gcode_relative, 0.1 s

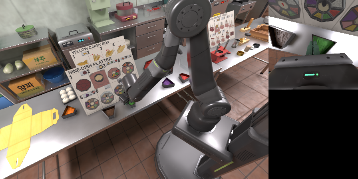R 476 171 36, 29 -2 -96, -9 -100 0, 2. Base. Camera 95 496 670, 47 -51 -72, -78 -63 -7

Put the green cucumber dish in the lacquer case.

G91 G1 X0.1 Y0.3 Z14.3 A0.0 B0.0 C0.0 S0.0
